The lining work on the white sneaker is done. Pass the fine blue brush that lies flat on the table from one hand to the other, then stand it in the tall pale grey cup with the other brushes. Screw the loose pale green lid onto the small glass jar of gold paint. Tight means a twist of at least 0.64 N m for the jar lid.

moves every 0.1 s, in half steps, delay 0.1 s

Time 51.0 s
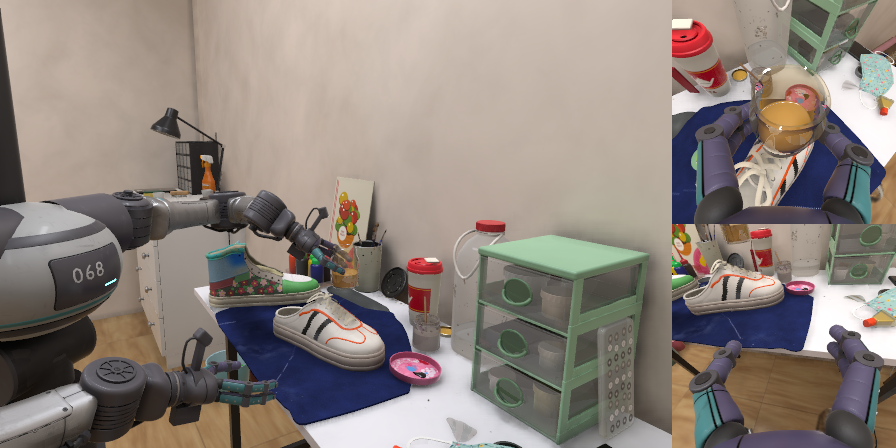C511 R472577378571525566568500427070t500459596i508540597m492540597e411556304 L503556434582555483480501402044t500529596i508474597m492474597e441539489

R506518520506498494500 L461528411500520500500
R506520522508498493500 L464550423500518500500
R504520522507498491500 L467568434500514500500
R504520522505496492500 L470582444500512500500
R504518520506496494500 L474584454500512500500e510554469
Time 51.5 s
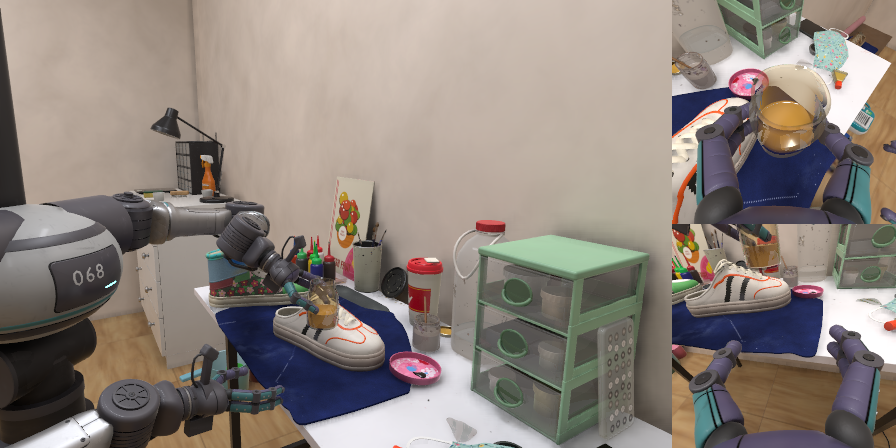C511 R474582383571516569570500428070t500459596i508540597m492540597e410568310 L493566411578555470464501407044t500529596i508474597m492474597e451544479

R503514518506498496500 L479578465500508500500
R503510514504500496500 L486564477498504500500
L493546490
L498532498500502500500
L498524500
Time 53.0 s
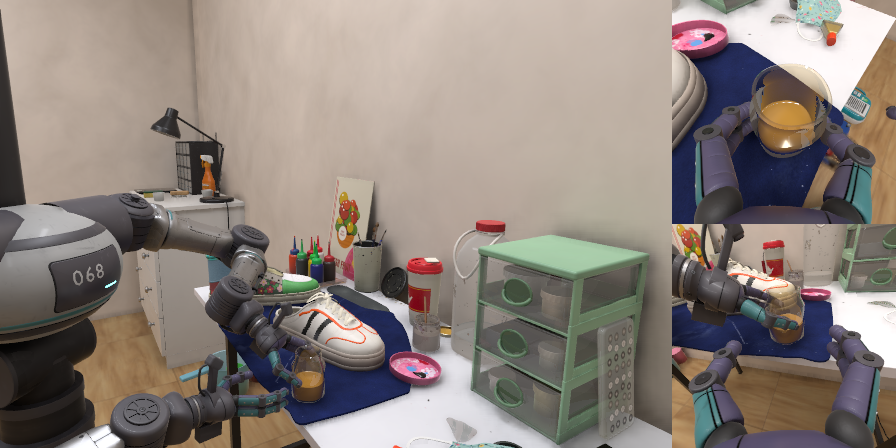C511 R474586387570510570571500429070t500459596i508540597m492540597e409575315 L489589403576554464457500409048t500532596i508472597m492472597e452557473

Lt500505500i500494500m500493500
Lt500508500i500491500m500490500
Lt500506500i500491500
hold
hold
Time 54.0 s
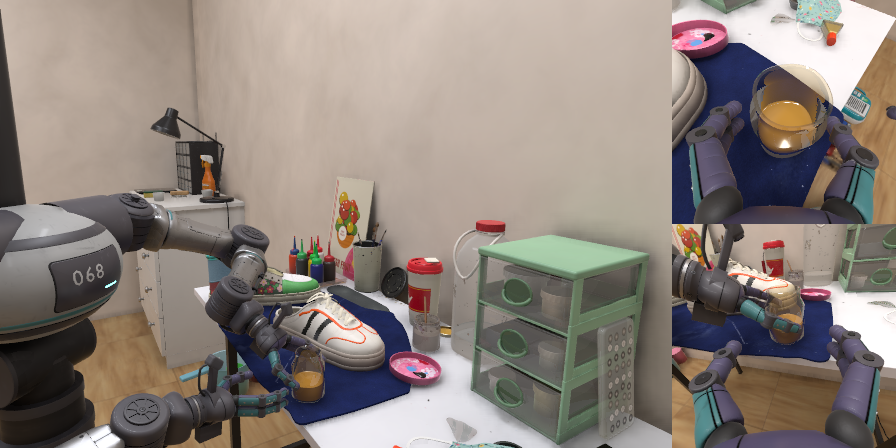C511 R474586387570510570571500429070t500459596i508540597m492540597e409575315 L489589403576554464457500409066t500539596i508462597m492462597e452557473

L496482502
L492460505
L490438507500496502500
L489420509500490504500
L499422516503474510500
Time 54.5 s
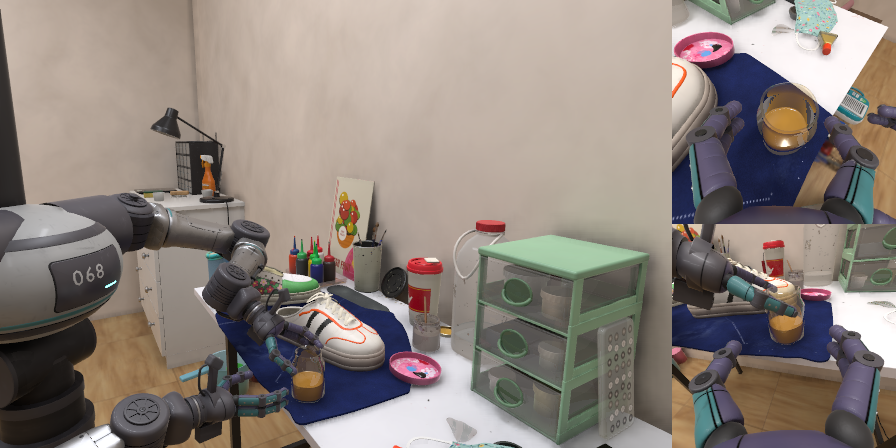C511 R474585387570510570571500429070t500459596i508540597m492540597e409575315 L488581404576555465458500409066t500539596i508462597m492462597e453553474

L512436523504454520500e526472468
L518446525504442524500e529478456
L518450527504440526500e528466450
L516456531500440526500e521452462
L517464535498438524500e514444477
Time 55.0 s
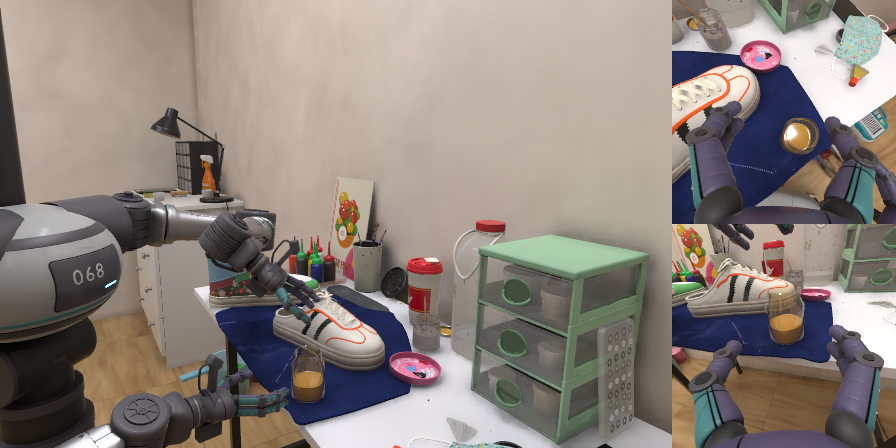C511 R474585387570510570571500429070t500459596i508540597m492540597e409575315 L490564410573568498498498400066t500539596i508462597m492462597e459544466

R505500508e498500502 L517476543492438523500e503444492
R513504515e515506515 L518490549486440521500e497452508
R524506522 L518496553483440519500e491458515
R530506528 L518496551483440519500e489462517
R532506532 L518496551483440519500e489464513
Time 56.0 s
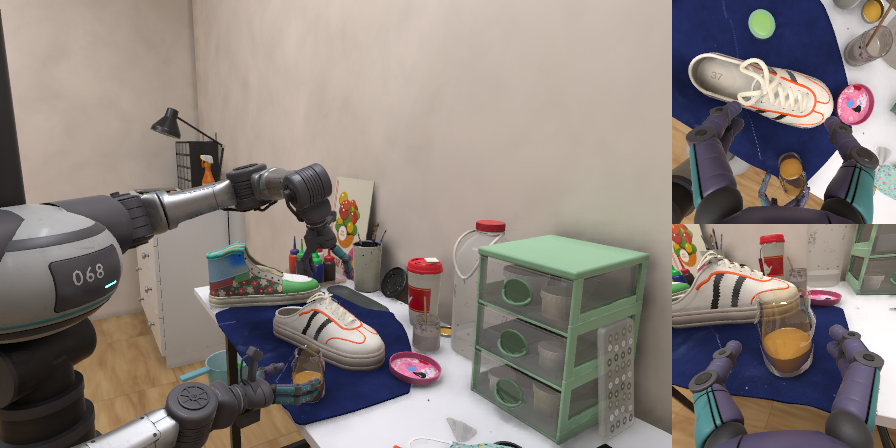C511 R486588399570510570571500429070t500459596i508540597m492540597e419577327 L498558436517594529591497458066t500539596i508462597m492462597e457522468

R513502513 L516502557482438503500
L517504559484438497500
L517504559484438495500
L517504559484436495500
L517504559484436495500
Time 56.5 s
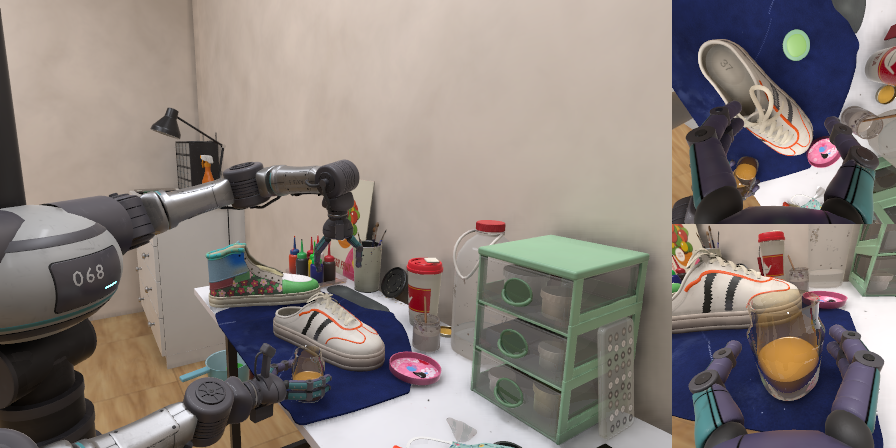C511 R489589402570510570571500429070t500459596i508540597m492540597e421577331 L502559452501598517599496515066t500539596i508462597m492462597e454523473

L517506559484438497500
L514510557486438497500
L514518555486438495500
L511548541490440495500
L508580527496444498500
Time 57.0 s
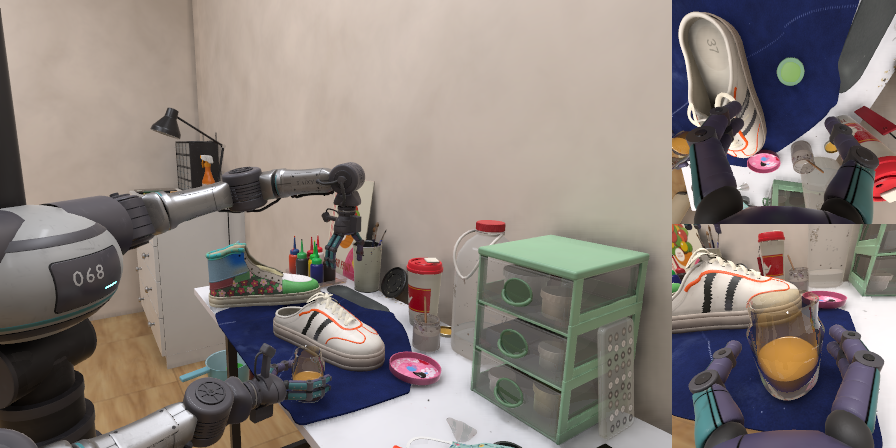C511 R489589402570510570571500429070t500459596i508540597m492540597e421577331 L506562467499600502573499568066t500539596i508462597m492462597e452526477

L505584516498454500500
L503570508500464500500
L500542504500480500500
L500516502
hold
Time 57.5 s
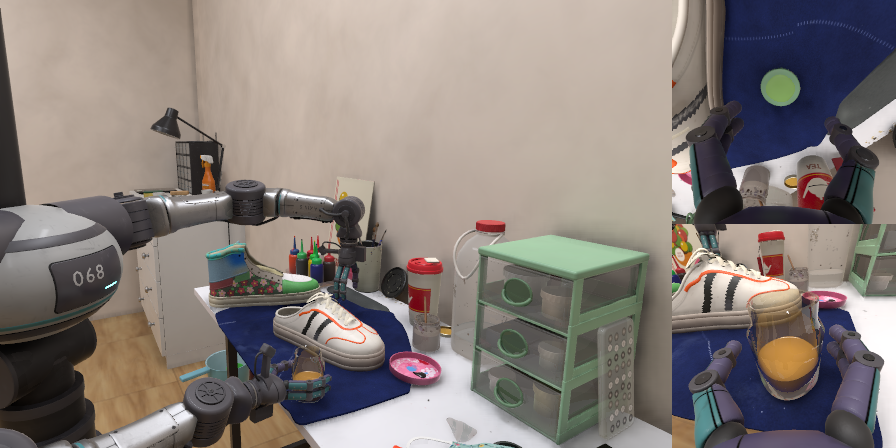C511 R489589402570510570571500429070t500459596i508540597m492540597e421577331 L507580472500600500543500590066t500539596i508462597m492462597e452533478

L498498498500500500500
hold
L500500500
hold
hold
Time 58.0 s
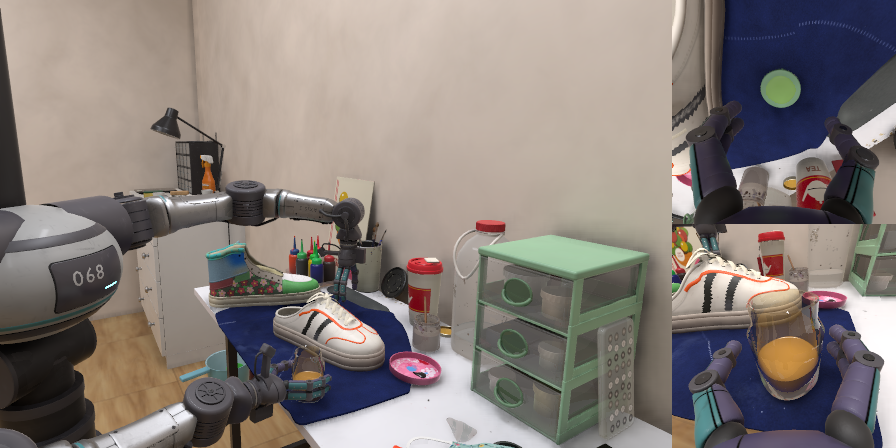C511 R489589402570510570571500429070t500459596i508540597m492540597e421577331 L507580472500600500542500591066t500539596i508462597m492462597e452533478

R502498498t500501500i500498500m500499500 L496512498
R506498498t500505500i500495500m500495500 L492528499
Ri500494500 L490542501
Ri500494500m500495500 L492548501
Rt500502500i500494500m500495500 L494544498
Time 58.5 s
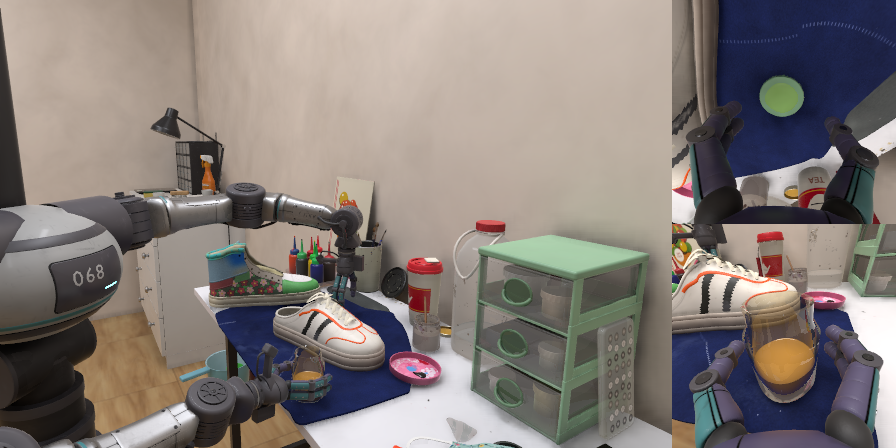C511 R490589401570510570571500429063t500463596i508537596m492537597e421577332 L506586471500600500543500590066t500539596i508462597m492462597e452535479

Ri500494500m500495500 L496534498
Rt500502500i500494500m500495500 L498524500
Rt500503500i500494500m500495500 L500518500
Rt500504500i500495500m500495500 L500510500
Rt500504500i500495500m500495500
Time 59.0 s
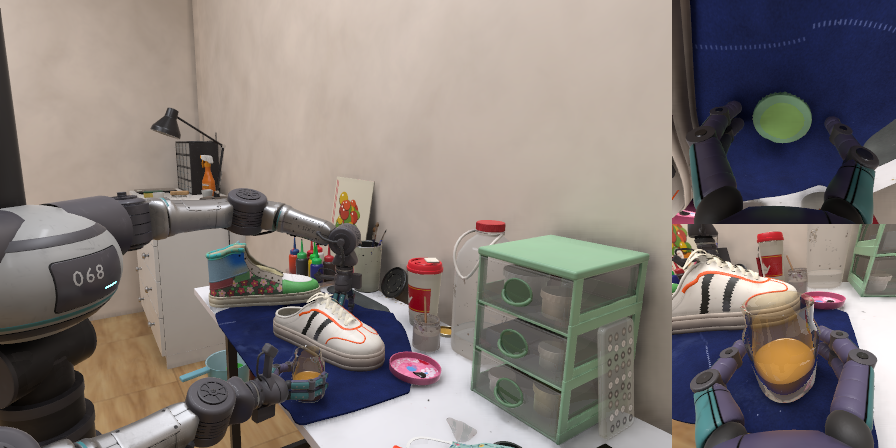C511 R490589401570510570571500429053t500466596i508529596m492530597e421577332 L505595471499600500543500590066t500539596i508462597m492462597e452538479

Rt500504500i500495500m500495500
Rt500499500i500500501m500495500
Rt500502500i500499500m500499500
Rt500519498i500486498m500487498
Rt500534489i500475492m500476493
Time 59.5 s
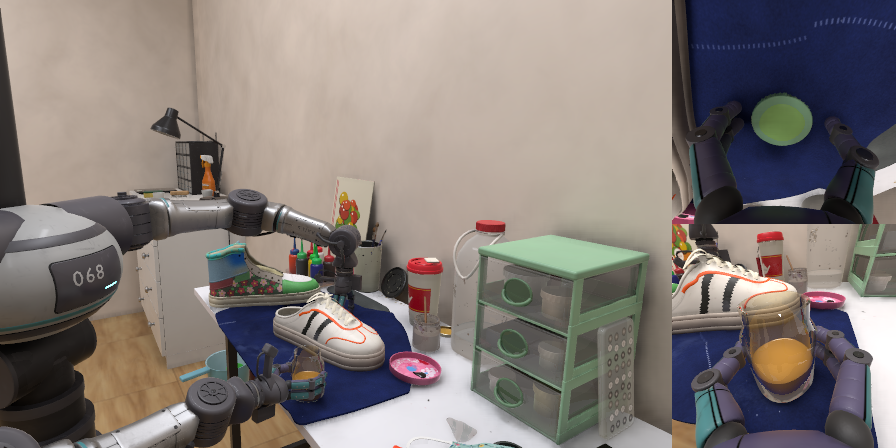C511 R490589401570510570571500429049t500467596i508527597m492526597e421577331 L505595471500600500543500590066t500539596i508462597m492462597e452538479

Rt500540482i500469488m500469488 Lt500498500m500501500
Ri500469488 Lt500494500i500504500m500504500
Rt500539481i500467486m500468487 Lt500494500i500505500m500505500
R500498498t500539482i500467487 Lm500505500
Li500505500m500505500
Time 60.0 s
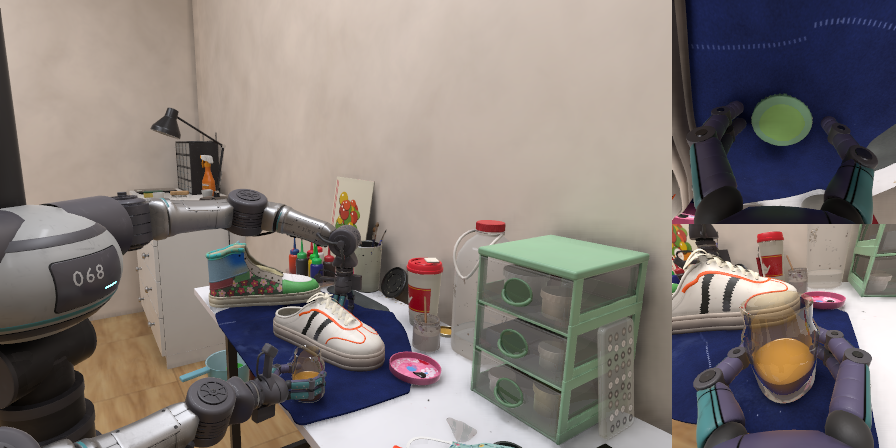C511 R490589402570510570571500429044t500471595i508526597m492526597e421577332 L505595471500600500543500590059t500535596i508464597m492465597e452538479

Li500505500m500505500
R500500500 Lt500499500i500505500m500505500
Lt500498500i500505500m500505500
Lt500496500i500505500m500505500
Li500505500m500505500
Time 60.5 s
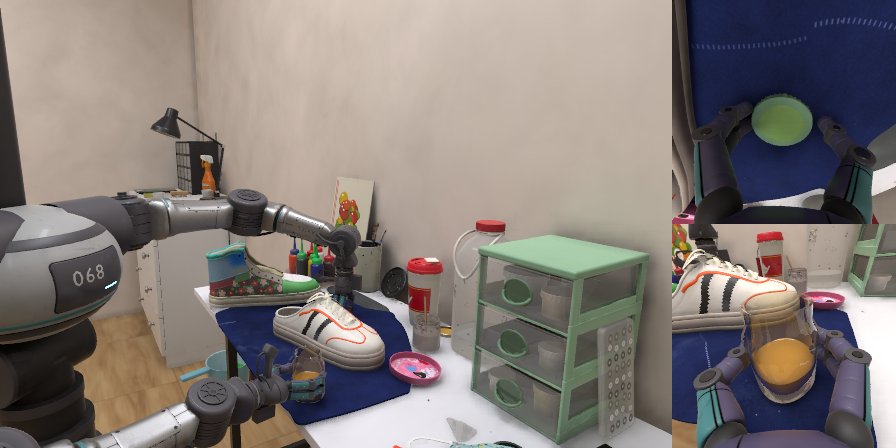C511 R490589401570510570571500429044t500471595i508525597m492526597e421577331 L505595471500600500543500590051t500533596i508471597m492471597e452538479

Lt500496500i500505500m500505500
Lt500497500i500505500m500505500
Lt500496500i500500499m500500499
Lt500489499i500509499m500509499
Lt500474493i500521495m500521495
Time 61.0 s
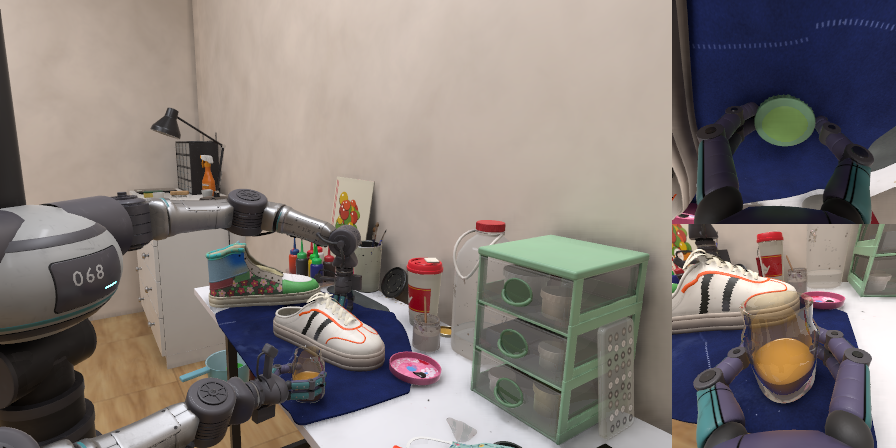C511 R490589401570510570571500429044t500471595i508525597m492526597e421577331 L505595471500600500543500590044t500529596i508475597m492473597e452538479

Lt500463482i500531488m500532489
Lt500462480i500532487m500533487
hold
Li500532487
hold
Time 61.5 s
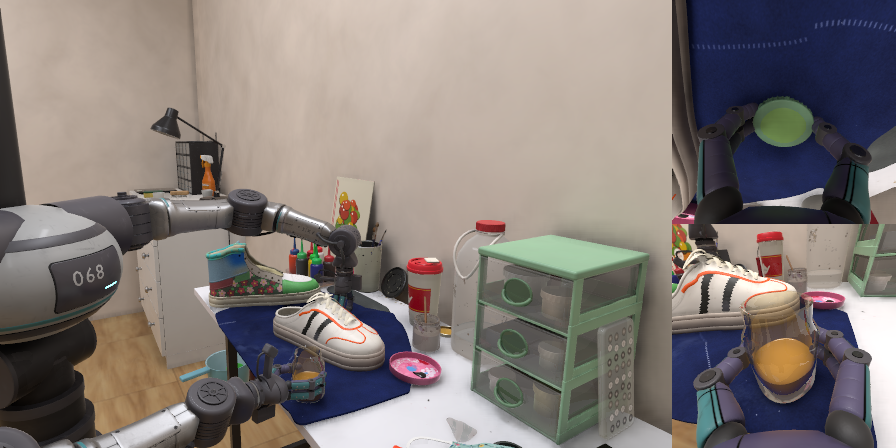C511 R490589401570510570571500429044t500471595i508525597m492526597e421577331 L505595471500600500543500590039t500526595i508476597m492474597e452538479

hold
L500492498504500502500
L502484498510500505500
L502478498521500512500
L502474498530500520500
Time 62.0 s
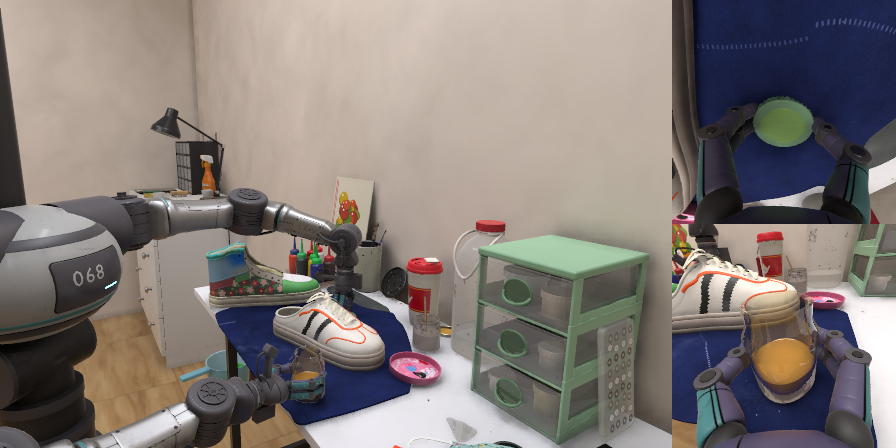C511 R490589401570510570571500429044t500471595i508525597m492526597e421577331 L505594471498600503542498591039t500526595i508476597m492474597e453537478

L504476496538500525500
L504478496536500525500
L502480498513500507500
L498484500485502485500
L498488502468502472500
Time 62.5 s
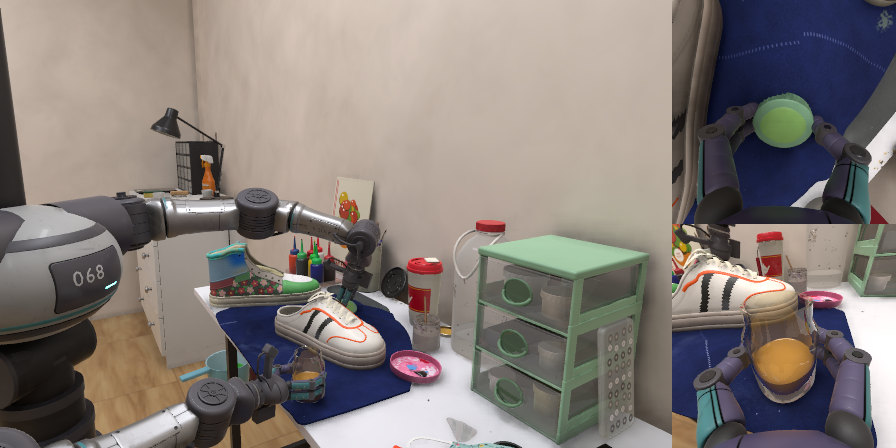C511 R490589401570510570571500429044t500471595i508525597m492526597e421577331 L506588471481594527544483588039t500526595i508476597m492474596e460536466

L498490502462500469500
L498492502459500467500
L498492502459500467500
L498492502459502467500
L498492500459502467500
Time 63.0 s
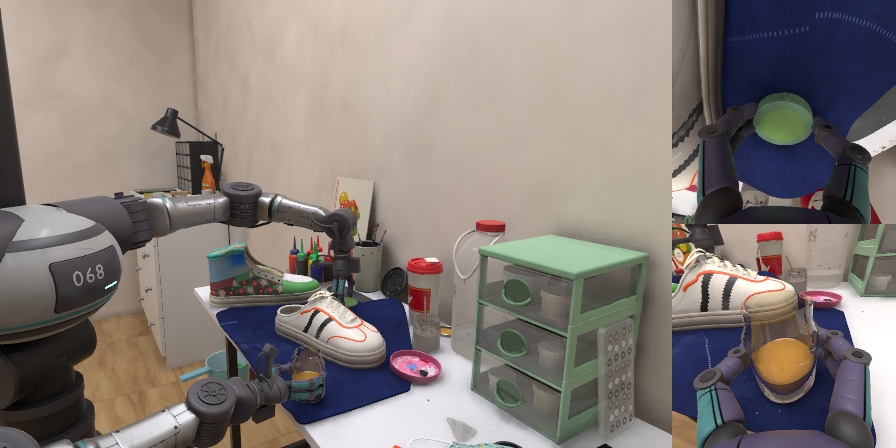C511 R490589401570510570571500429044t500471595i508526597m492526597e421577331 L506586471509599495542501591039t500526595i508476597m492474597e448534483

L498492502466500473500
L500494502474500480500
L500498500485500489500
hold
hold
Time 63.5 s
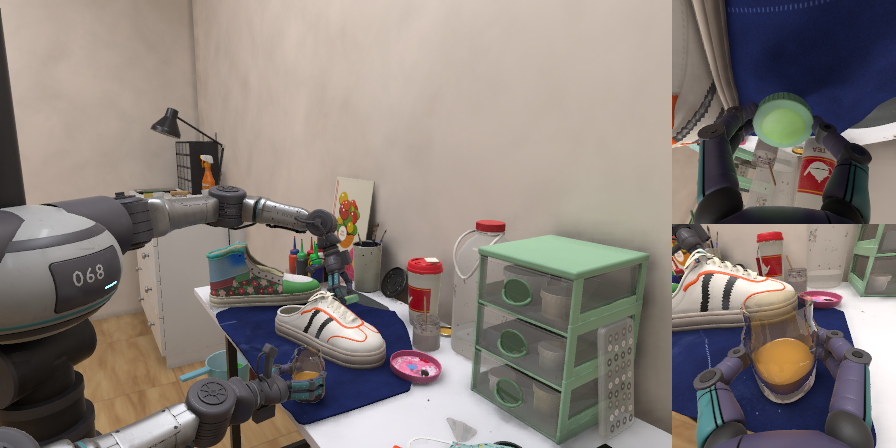C511 R490589401570510570571500429044t500471595i508526597m492526597e421577331 L506584471531590469545515588039t500526595i508476597m492474597e438537491

hold
hold
hold
hold
L498470494
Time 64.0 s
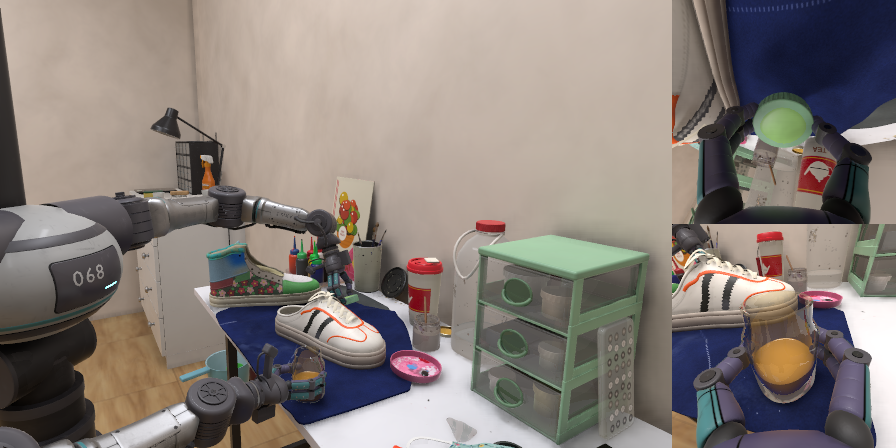C511 R490589401570510570571500429044t500471595i508526597m492526597e421577331 L506584471531590469545515588039t500526595i508476597m492474597e438537491

L497440488502498502500
L494416480502496504500
L492404469502494506500
L484420443507488510500
L478446415509482513500e525482480
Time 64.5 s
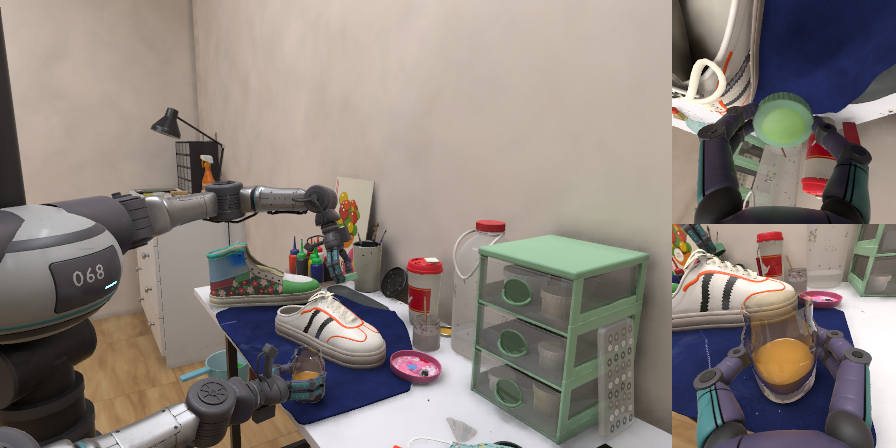C511 R490589401570510570571500429044t500471595i508526597m492526597e421577331 L505568466529591471542515589039t500526595i508476597m492474597e438533491

L474472398509480515500
L472492392509478517500
L472498390511476517500
L472500390511476519500
L472500390509478519500
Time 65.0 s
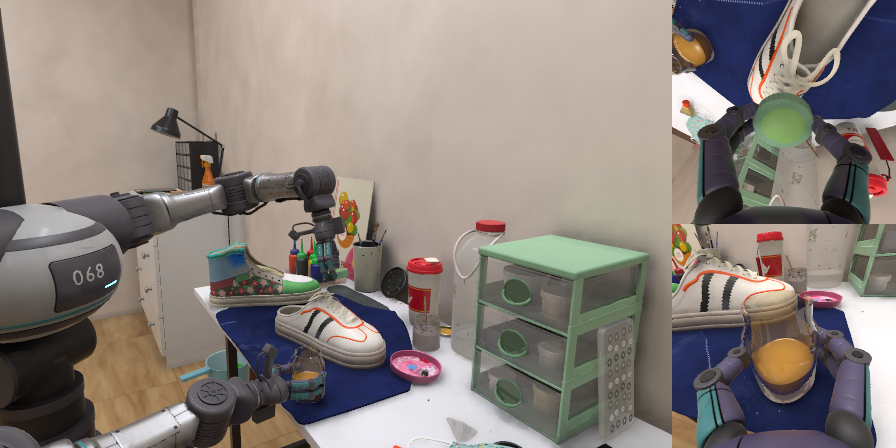C511 R490589401570510570571500429044t500471595i508526597m492526597e421577332 L499561440520597484523511597039t500526595i508476597m492474597e448527482

L472502392509478517500
L474510398509478515500
L477522405509480515500
L480540421507484514500
L483552439507486510500e520524444
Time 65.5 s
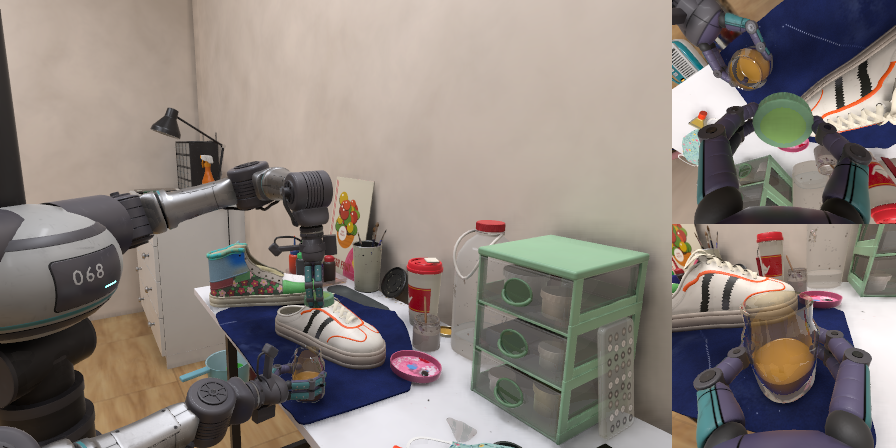C511 R490589401570510570571500429044t500471595i508525597m492526597e421577332 L492563412506600496502504600039t500526595i508476597m492474597e460522461

L487550457505490508500
L492538469502494506500
L497522482
hold
hold
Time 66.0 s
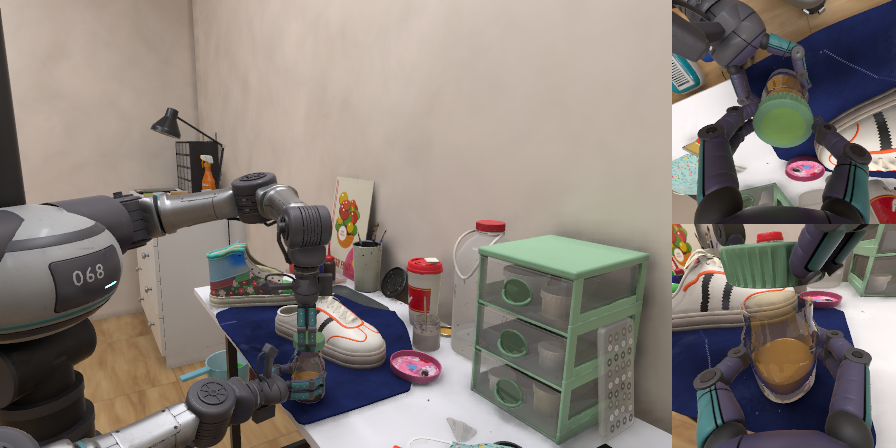C511 R490589401570510570571500429044t500471595i508525597m492526597e421577332 L489574401500600500494500600039t500526595i508476597m492474597e463527450

hold
hold
L498504500
L496510500
L498514500
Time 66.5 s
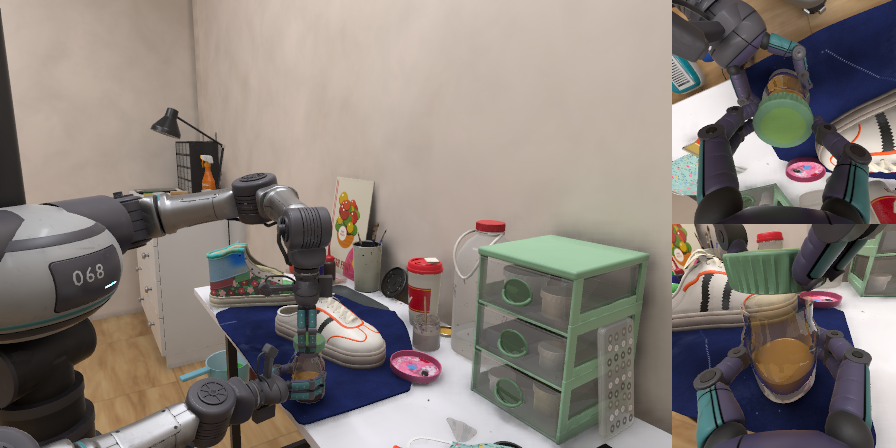C511 R490589401570510570571500429044t500471595i508525597m492526597e421577332 L489575401500600500494500600039t500526595i508476597m492474597e463527450

L498514500
L498512500
L500512500
L500512500
L500512500
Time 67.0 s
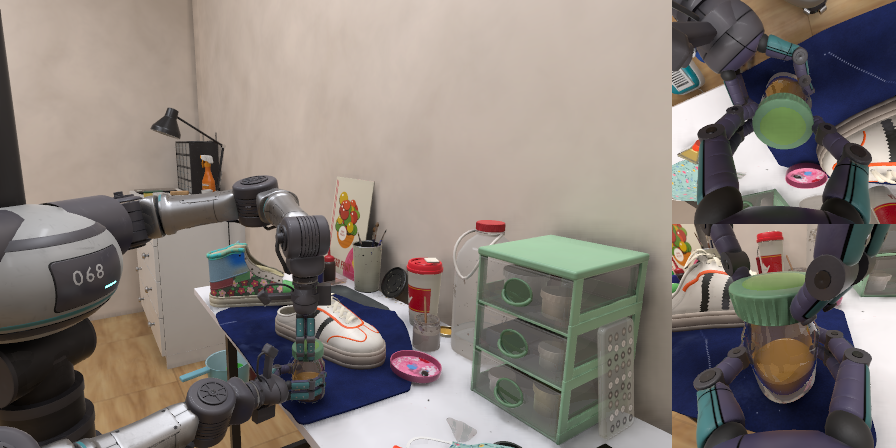C511 R490589401570510570571500429044t500471595i508526597m492526597e421577332 L489578401500600500494500600039t500525595i508476597m492474596e464528450

hold
L500510500500506500500
L500510502500540500500
L500510502498578500500
L500510504498598502500
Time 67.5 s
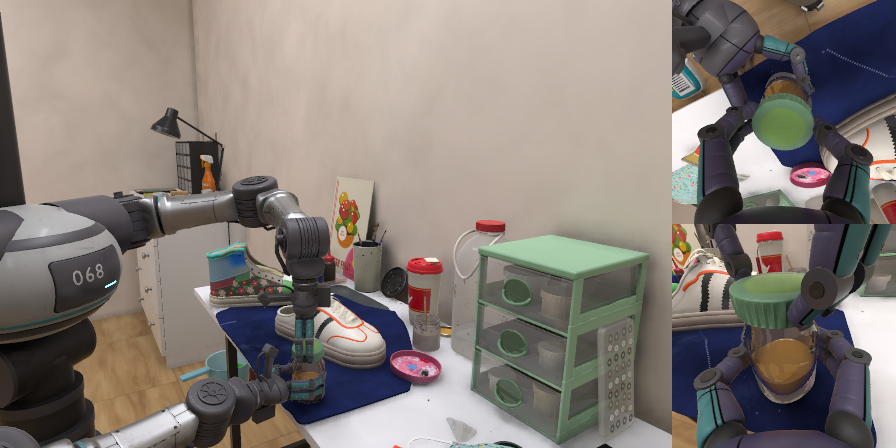C511 R490589401570510570571500429044t500471595i508526597m492526597e421577332 L489578401500600501505499600039t500525595i508476597m492474596e464528450

L500510504498602502500
L502510502500602500500
L502508500498602500500
L502502502500602500500
L502504502500602500500e502512500
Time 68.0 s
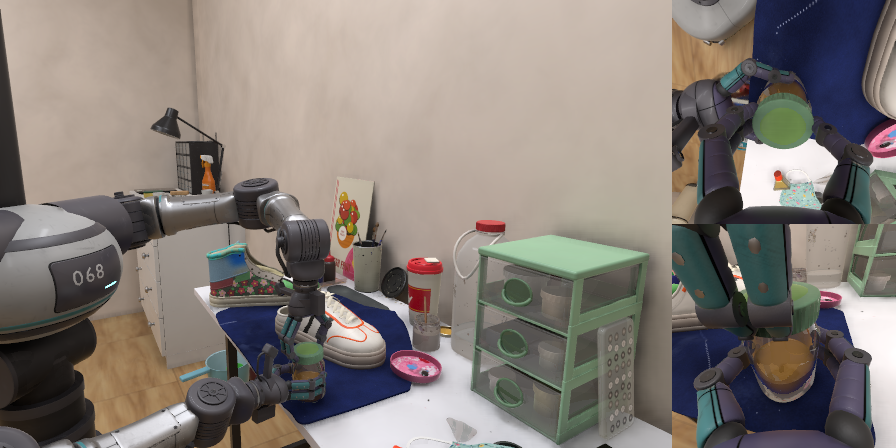C511 R490589401571510570571500429044t500471595i508526597m492526597e421577332 L489579402500600500582500558039t500525595i508476597m492474596e464529451

L502504500500602500500
L502502500500602500500
L502504500500602500500
L502504500500602500500
L502502500500602500500
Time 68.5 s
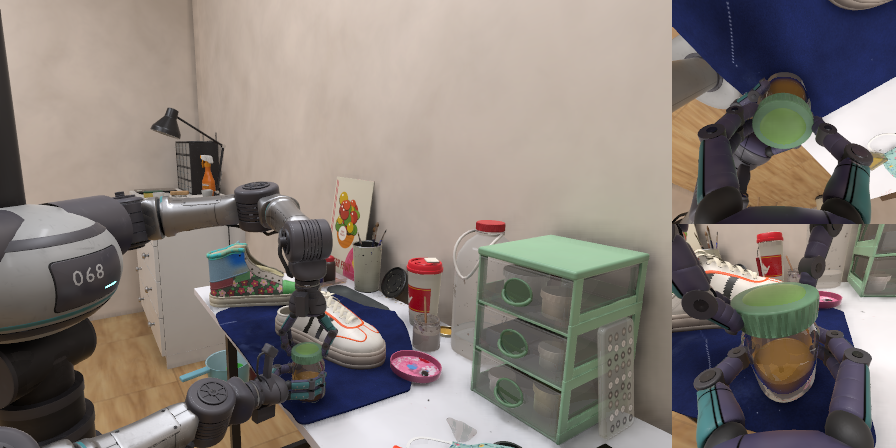C511 R490589401570510570571500429044t500471595i508526597m492526597e421577332 L490579402500600500595500469039t500525595i508476597m492474596e464531451

L502502498500602500500
L502502498500602500500
L502502498500602498500
L502502498498602498500e502512500
L500502498498602500500
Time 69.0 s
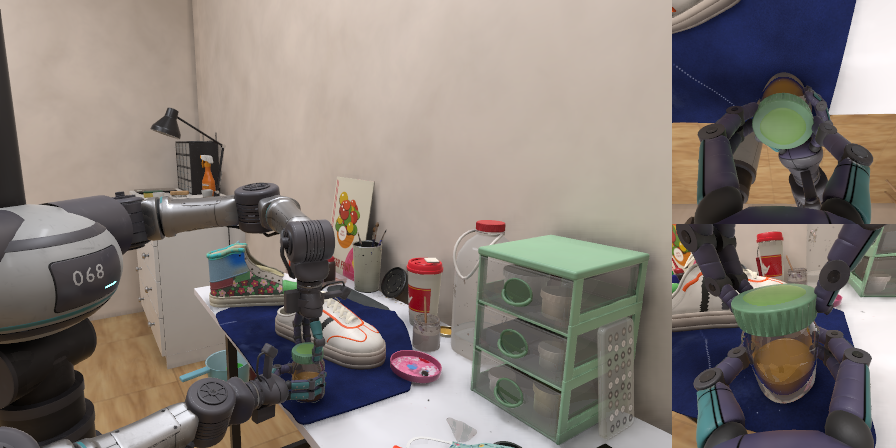C511 R490589401570510570571500429044t500471595i508526597m492526597e421577332 L490579402500600501532501405039t500525595i508476597m492474596e464531450

L500502498500600500500
L500502496500600500500
L500502496500602500500
L498502498498602500500
L498502498498602500500
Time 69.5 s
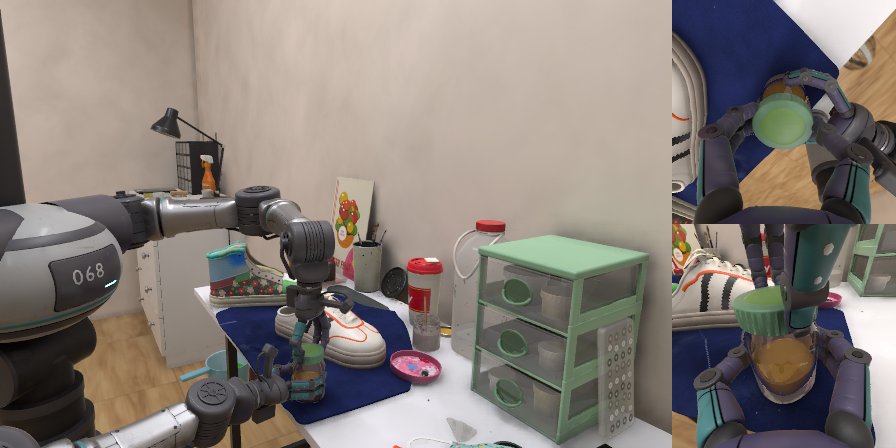C511 R490589401571510570571500429044t500471595i508526597m492526597e421577332 L490579401500600501444500417039t500525595i508476597m492474596e464533450

L498502498500594500500
L498502498500560500500
L500502500500524500500
L500502500
hold
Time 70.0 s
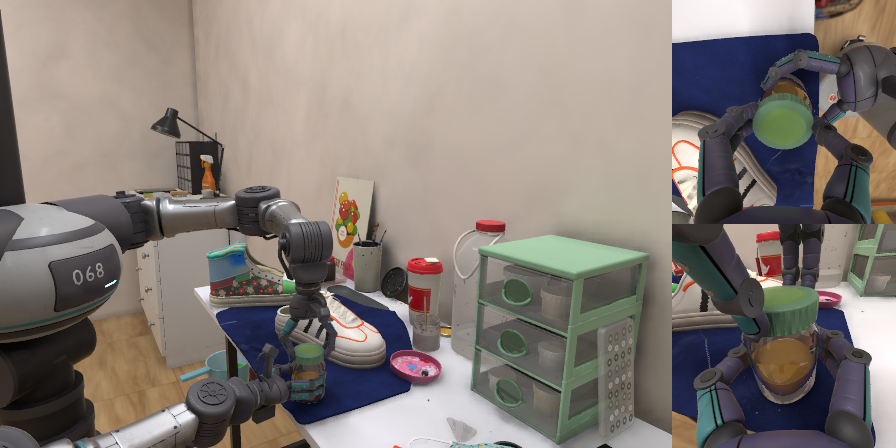C511 R490589401570510570571500429044t500471595i508526597m492526597e421576332 L490580401500600500405501467039t500525595i508476597m492474596e464533450

L500502500498504500500
L500502500498526500500
L498502500500552502500
L498502498500564502500
L498502498500562500500
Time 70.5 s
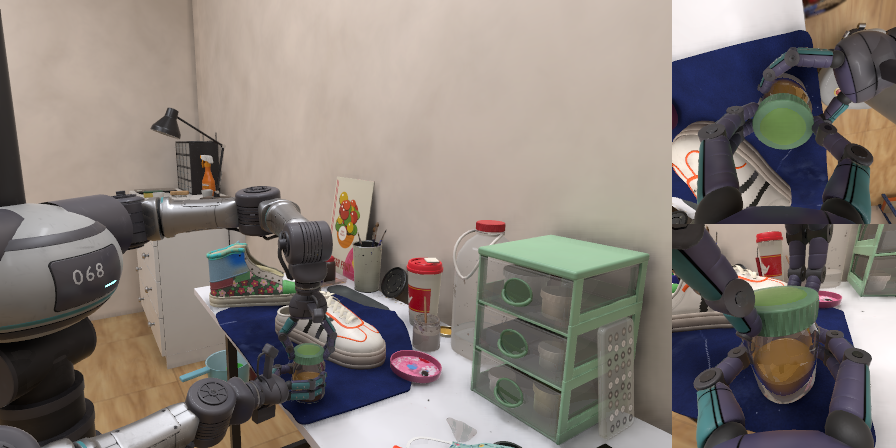C511 R490589401570510570571500429044t500471595i508526597m492526597e421576332 L490580401500600500401500486039t500525595i508476597m492474596e464533450

L500502500500540500500
hold
L500502500
hold
L500502500500504500500
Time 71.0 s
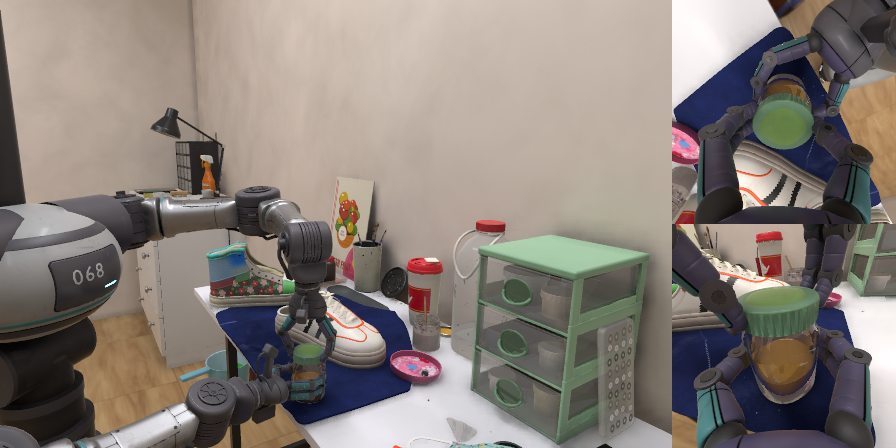C511 R490589401570510570571500429044t500471595i508526597m492526597e421576332 L490580401500600500401500516039t500526595i508476597m492474596e464533450

L500502500500528500500e500512502
L498502500500552500500
L498502500500564502500
L498502500500564502500
L500502500500542500500
